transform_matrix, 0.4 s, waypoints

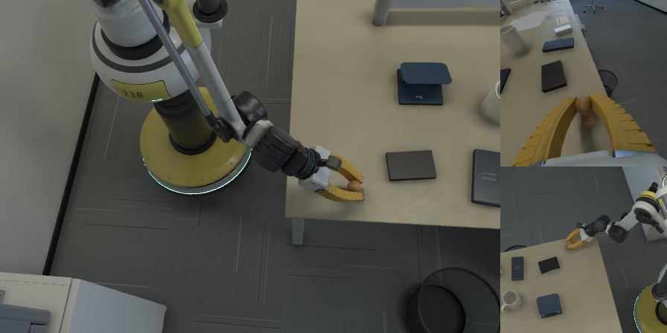R 401 568 52, 5 73 -69, 100 -6 0, 23. Camera 752 439 1016, -38 -12 -92, -8 99 -10
matrix: 0.042 0.998 0.049 0.401 0.685 -0.065 0.726 0.568 0.727 0.003 -0.686 0.052; gripper: 0.023

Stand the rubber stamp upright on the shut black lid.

matrix: 0.042 0.998 0.049 0.389 0.685 -0.064 0.725 0.589 0.727 0.003 -0.687 0.076; gripper: 0.014
